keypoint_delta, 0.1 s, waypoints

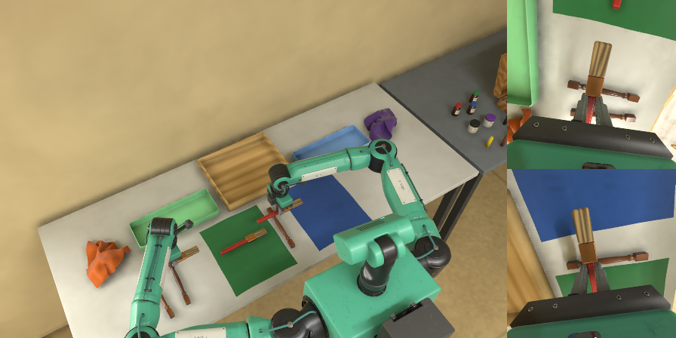R 66 1494 1040, 1 100 0, 49 0 -87, 15. L -320 1474 816, 0 100 1, 51 1 -86, 15. Base. Camera 1566, -2 77 64, 100 2 0

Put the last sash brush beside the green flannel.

R460500481505500484489500509 L501500501491499512506500486 B500500500
